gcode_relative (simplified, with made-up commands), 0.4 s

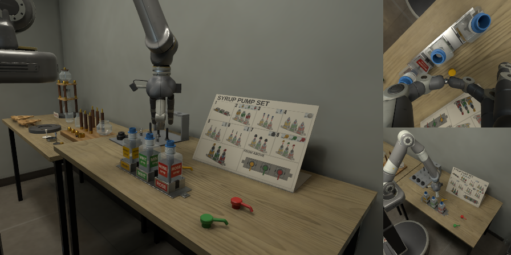R 460 -110 173, 0 0 -100, 47 88 0, 5, tips 0 -17 158, 30 108 170, 0 12 160, -30 108 170. Base. Camera 88 -882 381, 52 82 -23, 85 -53 3

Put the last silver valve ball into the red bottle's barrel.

G91 G1 X-16.4 Y-84.4 Z0.2 A-0.2 B0.2 C-0.9 S0.0
